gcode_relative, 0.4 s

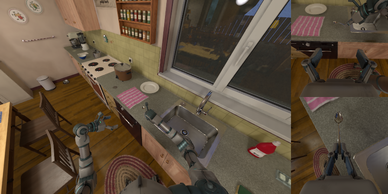R 619 -102 335, 59 8 -81, 12 -99 0, 8. L 506 164 461, 48 -72 -50, -83 -56 0, 96. Base. Head -9 44. Camera 70 -11 1105, 71 -11 -69, -15 -99 0

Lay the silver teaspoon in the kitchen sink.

T1 G91 G1 X-12.0 Y-27.8 Z-6.1 A-0.2 B0.1 C4.1 S0.0
T2 G91 G1 X0.4 Y0.5 Z-0.3
M100 (base) -0.4 0.0 0.0
